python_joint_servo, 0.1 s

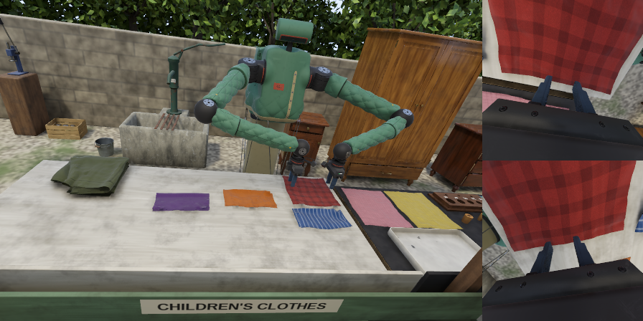R joints 76 29 -102 112 70 -77 -4, 624 7 852, 0 0 -100, 100 -1 0, 41. L joints 72 54 -98 118 69 -76 -23, 627 228 852, 0 0 -100, -100 2 0, 41. Torso joints 764. Base. Camera 1697 -454 1565, -86 14 -48, 9 99 12
right.servo_j([1.319, 0.514, -1.774, 1.948, 1.228, -1.351, -0.062])
right.gripper.move(0.041)
left.servo_j([1.256, 0.940, -1.704, 2.060, 1.206, -1.320, -0.408])
left.gripper.move(0.041)
torso.move(0.764)
base.move(0.000, 0.000, 0.000)

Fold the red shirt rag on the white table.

right.servo_j([1.306, 0.508, -1.779, 1.934, 1.215, -1.342, -0.066])
left.servo_j([1.243, 0.938, -1.708, 2.050, 1.192, -1.308, -0.410])
